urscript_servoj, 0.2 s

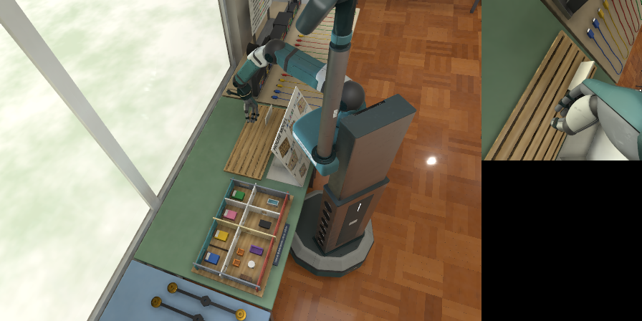R joints -25 72 72 56 86, 501 247 888, -54 41 -74, 21 -78 -59, 14, tips 15 33 124, 21 61 126, 4 62 126. Torso joints 828. Base. Camera -615 626 2203, 56 -14 -82, -41 -91 -12
servoj([-0.4420, 1.2604, 1.2583, 0.9711, 1.4970])
rq_move(219)
set_thumb([0.015, 0.033, 0.124])
set_index([0.021, 0.061, 0.126])
set_middle([0.004, 0.062, 0.126])
set_torso([0.828])
set_base([0.000, 0.000, 0.0000])

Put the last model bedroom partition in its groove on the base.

servoj([-0.4025, 1.2903, 1.2018, 1.1035, 1.7204])
rq_move(218)
set_index([0.021, 0.062, 0.126])
set_base([0.000, 0.000, -0.0003])
